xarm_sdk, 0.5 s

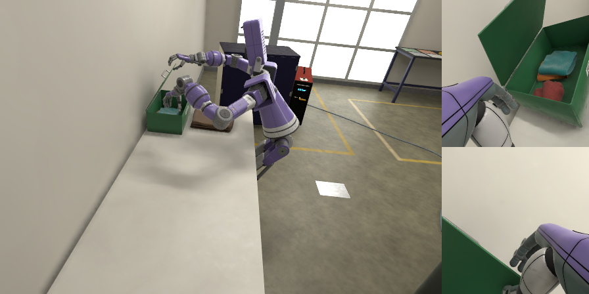R 710 -130 360, 64 35 -68, 60 33 73, 30, tips 15 25 124, 21 70 125, 4 69 125, -12 70 122. L 546 298 253, 0 0 -100, -87 49 0, 75, tips 15 -2 124, 21 -92 125, 4 -92 126, -12 -92 121. Base. Camera 24 1763 991, 12 -83 -54, -98 -20 9
right.set_servo_cartesian([710.3, -129.9, 360.3, 133.0, 0.0, 118.6])
right.set_gripper_position(263)
right.move_thumb(15.1, 24.9, 124.1)
right.move_index(20.8, 69.7, 125.4)
right.move_middle(3.8, 69.5, 125.1)
right.move_ring(-12.4, 69.7, 121.7)
left.set_servo_cartesian([545.5, 298.4, 253.2, 180.0, -0.1, -119.2])
left.set_gripper_position(662)
left.move_thumb(15.3, -2.0, 124.3)
left.move_index(21.4, -91.7, 125.0)
left.move_middle(4.1, -91.8, 125.5)
left.move_ring(-12.4, -91.9, 121.4)
base.move(0.0, 0.0, 0.0)

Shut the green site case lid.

right.set_servo_cartesian([678.4, -134.1, 342.5, 133.0, 0.1, 118.7])
right.set_gripper_position(253)
right.move_thumb(14.9, 26.3, 123.8)
right.move_index(20.8, 70.0, 125.2)
right.move_middle(3.8, 69.6, 125.1)
left.set_servo_cartesian([545.5, 298.1, 253.2, 180.0, -0.1, -119.2])
left.move_thumb(15.3, -2.7, 124.3)
left.move_index(21.4, -91.1, 125.0)
left.move_middle(4.1, -91.1, 125.6)
left.move_ring(-12.4, -91.8, 121.4)
base.move(0.1, -0.1, 0.0)
